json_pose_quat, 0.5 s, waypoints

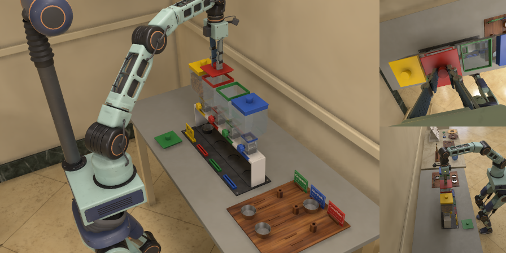R 584 257 1182, -2 0 -100, 3 -100 0, 27. Base. Camera -153 -1119 1945, 32 76 -57, 89 -44 -8
{"arm": {"position": [0.584, 0.257, 1.182], "rotation": [0.000, -1.000, -0.015, 0.008], "gripper": 0.027}, "base": [0.000, 0.000, 0.000]}

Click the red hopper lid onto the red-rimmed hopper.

{"arm": {"position": [0.588, 0.259, 1.168], "rotation": [0.003, -1.000, -0.013, 0.004], "gripper": 0.001}}
